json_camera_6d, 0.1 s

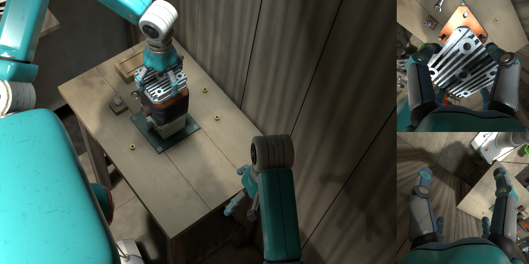R 129 146 1172, -4 50 86, -45 -78 43, 126, tips 0 -73 123, 72 0 123, 0 72 123, -72 0 123. L -97 -140 1362, -4 50 86, 80 -50 33, 102, tips 0 58 124, 57 0 123, 0 -57 123, -58 0 123. Base. Camera 1399, 4 -50 -86
{"right": {"position": [0.129, 0.146, 1.172], "rotation": [-0.890, 0.374, -0.260, -0.454, -0.779, 0.433], "gripper": 0.126, "thumb": [0.000, -0.073, 0.123], "index": [0.072, 0.000, 0.123], "middle": [0.000, 0.072, 0.123], "ring": [-0.072, 0.000, 0.123]}, "left": {"position": [-0.097, -0.140, 1.362], "rotation": [-0.598, -0.704, 0.384, 0.801, -0.501, 0.329], "gripper": 0.102, "thumb": [0.000, 0.058, 0.124], "index": [0.057, 0.000, 0.123], "middle": [0.000, -0.057, 0.123], "ring": [-0.058, 0.000, 0.123]}, "base": [0.000, 0.000, 0.000]}

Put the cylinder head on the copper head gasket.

{"right": {"position": [0.129, 0.146, 1.172], "rotation": [-0.890, 0.374, -0.260, -0.454, -0.779, 0.433], "gripper": 0.126, "thumb": [0.000, -0.073, 0.123], "index": [0.072, 0.000, 0.123], "middle": [0.000, 0.072, 0.123], "ring": [-0.072, 0.000, 0.123]}, "left": {"position": [-0.094, -0.151, 1.378], "rotation": [-0.598, -0.707, 0.378, 0.800, -0.498, 0.334], "gripper": 0.086, "thumb": [0.000, 0.031, 0.123], "index": [0.012, 0.000, 0.115], "middle": [0.000, -0.012, 0.115], "ring": [-0.012, 0.000, 0.115]}, "base": [0.000, 0.000, 0.000]}
